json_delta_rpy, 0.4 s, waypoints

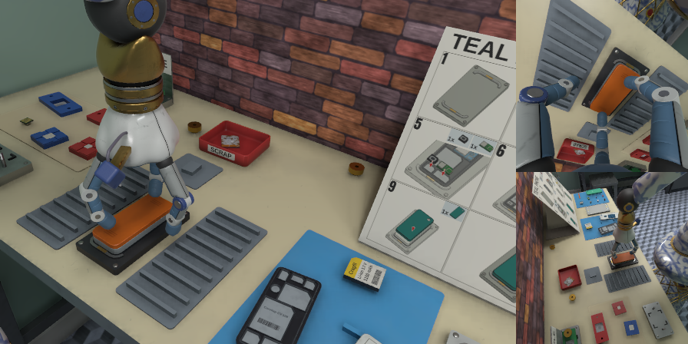R 409 -30 52, 0 0 -100, 0 100 0, 74, tips 0 -46 146, 38 23 147, -39 23 147. Base. Camera 127 -359 407, 71 42 -57, 55 -83 7

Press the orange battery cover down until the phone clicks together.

{"arm": {"position": {"x": 0.2, "y": 0.2, "z": 16.6}, "grip": 0.73, "thumb": {"thumb_x": 0.0, "thumb_y": -16.5, "thumb_z": 0.0}, "index": {"index_x": 15.3, "index_y": 8.1, "index_z": -0.6}, "middle": {"middle_x": -14.7, "middle_y": 8.1, "middle_z": -0.3}}, "base": {"forward": -0.2, "left": 0.1, "turn_left": 0.0}}
